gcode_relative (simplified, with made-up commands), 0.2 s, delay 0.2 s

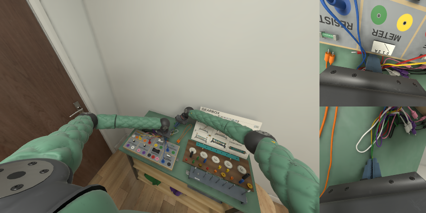R 845 139 21, -21 45 -87, -29 82 50, 3. L 668 196 15, 3 0 -100, 6 100 0, 0. Camera 147 35 827, 72 28 -63, 36 -93 0

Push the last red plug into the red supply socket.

T1 G91 G1 X0.0 Y-0.1 Z0.0 A0.0 B0.0 C0.0 S0.0
T2 G91 G1 X9.1 Y0.5 Z-0.2
